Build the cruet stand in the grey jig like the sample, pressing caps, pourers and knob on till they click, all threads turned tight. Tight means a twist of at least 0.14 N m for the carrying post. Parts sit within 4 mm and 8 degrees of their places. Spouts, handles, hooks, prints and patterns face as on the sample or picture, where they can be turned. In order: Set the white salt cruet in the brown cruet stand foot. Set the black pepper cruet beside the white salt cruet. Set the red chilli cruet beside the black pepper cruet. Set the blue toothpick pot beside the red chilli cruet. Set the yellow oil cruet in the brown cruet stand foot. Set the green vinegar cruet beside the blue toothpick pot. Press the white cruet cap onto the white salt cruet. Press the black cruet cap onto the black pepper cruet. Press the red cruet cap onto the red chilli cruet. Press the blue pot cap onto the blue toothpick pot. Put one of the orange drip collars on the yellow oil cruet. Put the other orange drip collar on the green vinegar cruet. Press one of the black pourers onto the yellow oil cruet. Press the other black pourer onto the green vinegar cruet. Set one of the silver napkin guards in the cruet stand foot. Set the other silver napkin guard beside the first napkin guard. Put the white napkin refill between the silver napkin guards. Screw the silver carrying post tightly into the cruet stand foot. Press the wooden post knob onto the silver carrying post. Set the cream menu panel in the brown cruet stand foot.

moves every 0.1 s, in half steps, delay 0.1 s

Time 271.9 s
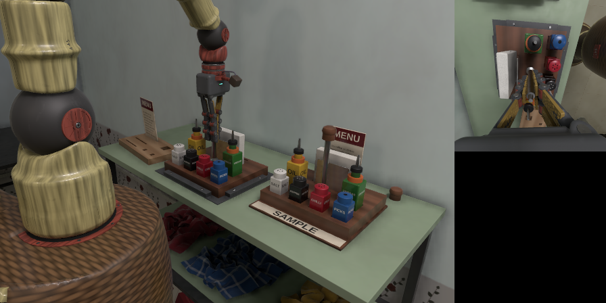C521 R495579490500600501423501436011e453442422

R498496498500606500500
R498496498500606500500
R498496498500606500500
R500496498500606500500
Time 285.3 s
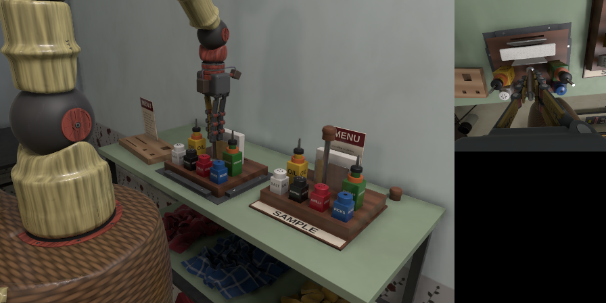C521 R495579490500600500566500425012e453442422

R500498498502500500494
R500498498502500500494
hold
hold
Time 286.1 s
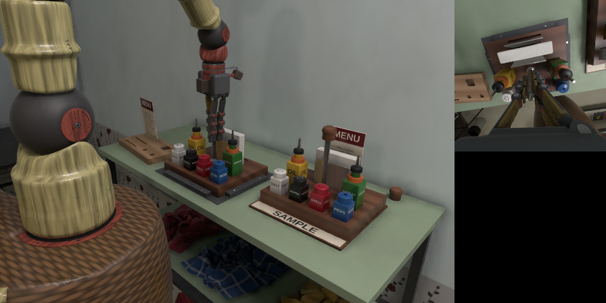C521 R495579490500600501552501414011e453442422

R500496496500606500500
R500496496500610500500
R500496496498612500500
R500496496498612500500
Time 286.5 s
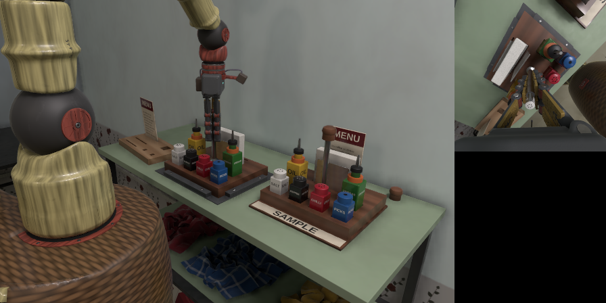C521 R495579491500600501467501406011e453442422

R500496496498612500500
R500496496498612500500
R500496496498612500500
R500496496498612500500
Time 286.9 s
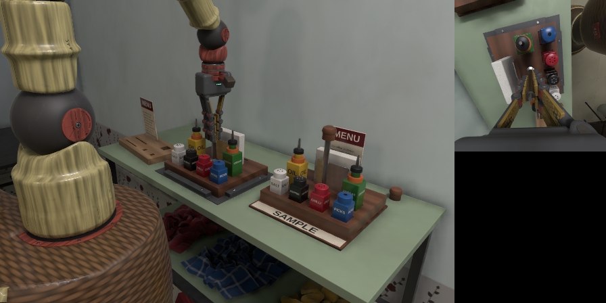C521 R495579491500600501408501461011e452442422

R500496496498612500500
R500496496500612500500
R498496498500612500500
R500496498500612502500
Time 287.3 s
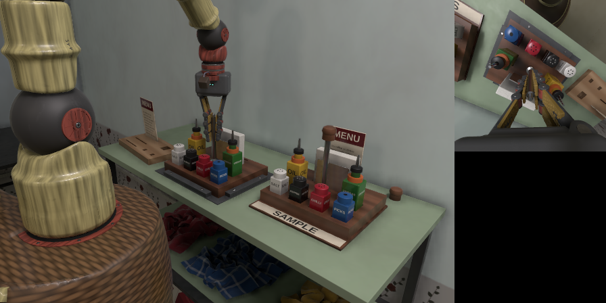C521 R495579490501600501405500532011e452442422

R500496498500612502500
R500496498500612500500
R500496498500612500500
R500496498500612500500
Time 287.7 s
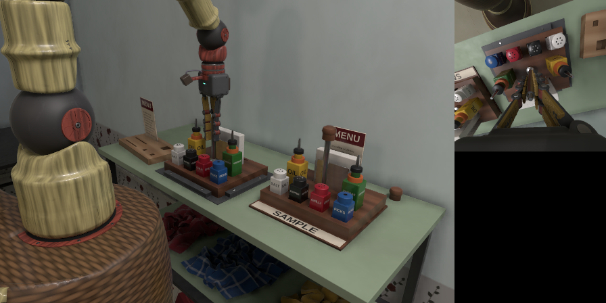C521 R495579490501600500460500591011e452442422

R500496498500612500500
R500496498500612500500
R500496498500612500500
R500496498500610500500
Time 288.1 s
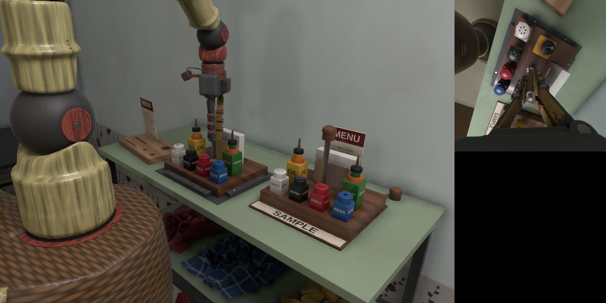C521 R495579490500600500540500592011e453442422

R500496498500608500500
R502496498500596500500
R502496498500580500500
R502496498500558500500
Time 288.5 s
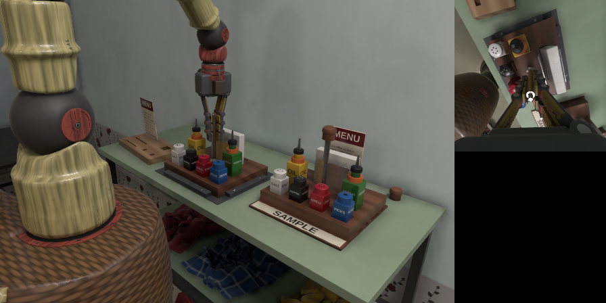C521 R495580490500600500592500540011e453442422

R502496498500538500500
R502496498500522500500
R502496498500512500500
hold
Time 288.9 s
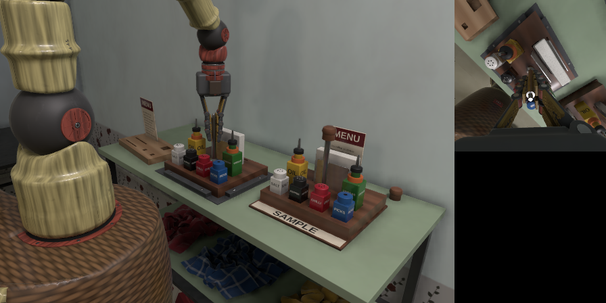C521 R495580490500600500599500515011e453442422

hold
R502496498500522500500
R502496498500540500500
R502496498500536500500
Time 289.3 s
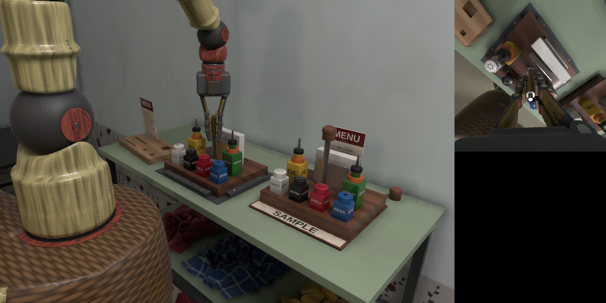C521 R495580490500600500600500503011e453442422

R502496498500520500500
R502496498500508500500
hold
hold
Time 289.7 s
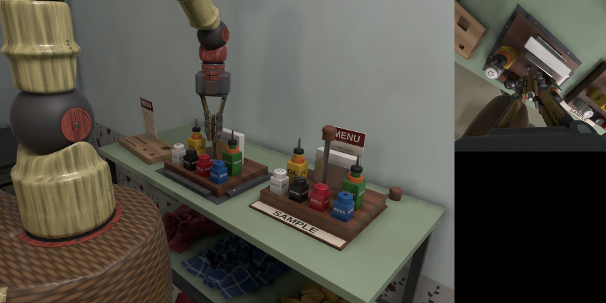C521 R495580490500600500599500489011e453442422

R502496498500520500500
R502496498500540500500
R502496498500536500500
R502496498500520500500
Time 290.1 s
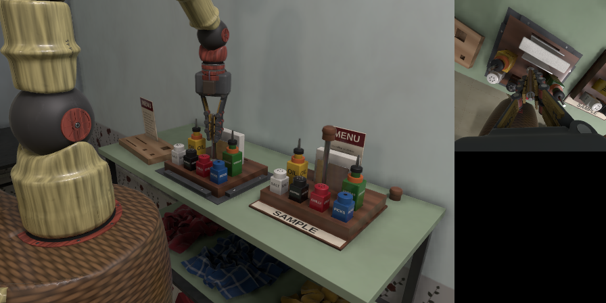C521 R495580490500600500596500471011e453442422

R502496498500508500500
hold
hold
R502496498500498500513
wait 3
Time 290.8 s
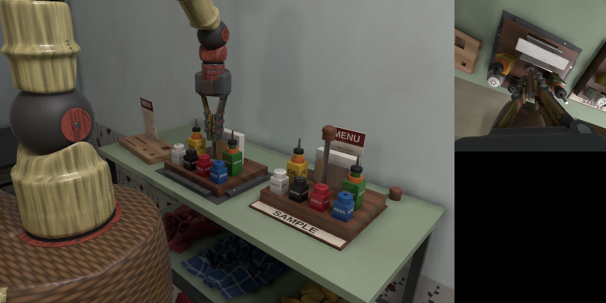C521 R495580490500600500594500465011e453442422

hold
hold
R500496496500500500500
R498496496
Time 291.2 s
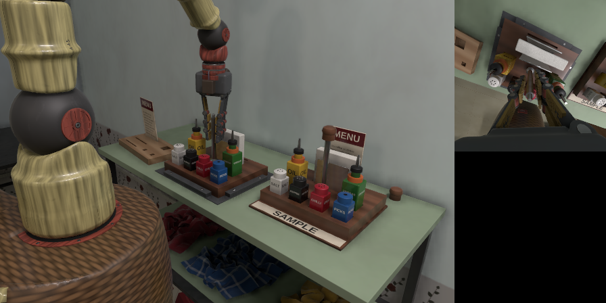C521 R495579491500600500594500465024e453442422

R498496496500494500500
R500498496500468500500
R502498498500440500500
R500498498500418500500
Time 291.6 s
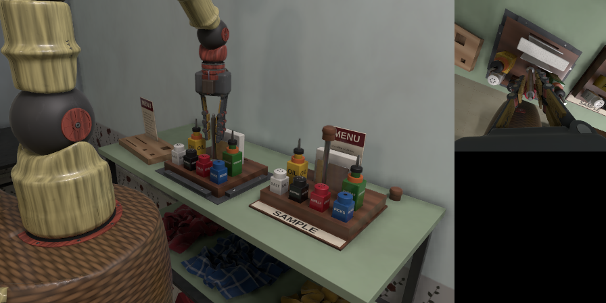C521 R495579490500600500597500474024e453442422

R500496496500406500500
R500496496502402500500
R500496496502402502500
R500498498500402502500
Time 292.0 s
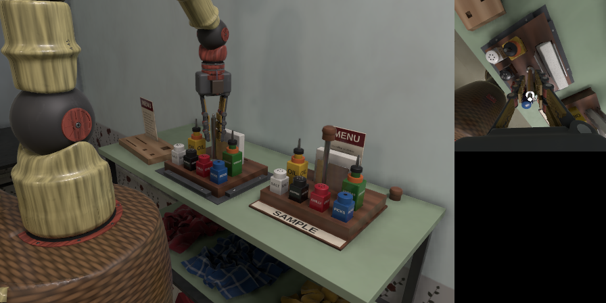C521 R495579490500600500592499539024e452442422

R502498498500402500500
R500498498500400500500
R500496496500400500500
R500496496500402500500
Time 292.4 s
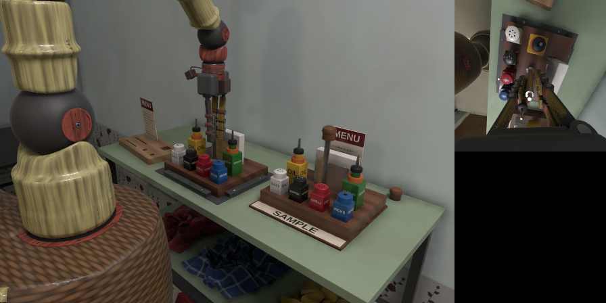C521 R495579491500600500542500591024e453442422

R500496498502402500500
R500498498500402500500
R500498496500402500483
R500498498500410502500
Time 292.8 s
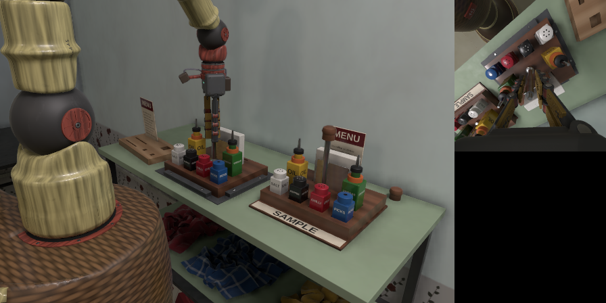C521 R495579490501600500471500596024e452442422

R500496498500426502500
R502496498500456500500
hold
R500498496
